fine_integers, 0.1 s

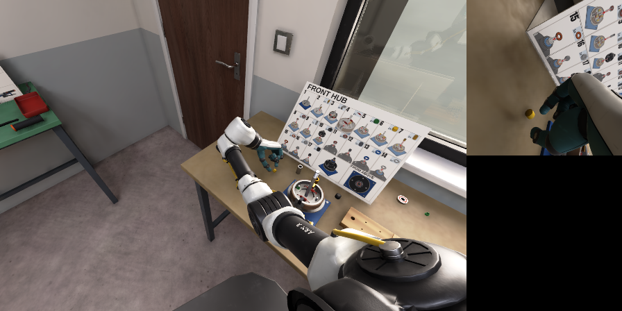R 462 -417 38, -52 -9 -85, 19 -98 -1, 11, tips 15 28 124, 15 65 125, 7 43 74, -10 40 66, -21 39 60. Base. Head -27 46. Camera 70 -40 653, 61 -31 -73, -45 -89 0
46225,-41711,3789,29683,2843,-8540,1114,1527,2819,12439,1500,6537,12516,652,4330,7419,-982,4011,6643,-2144,3903,5997,0,0,0,-4717,8039

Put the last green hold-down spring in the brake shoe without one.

46211,-41963,3459,29682,2848,-8524,1153,1536,2788,12445,1484,6550,12518,653,4343,7410,-969,4020,6567,-2160,3937,5922,-11,-1,2,-4719,8039
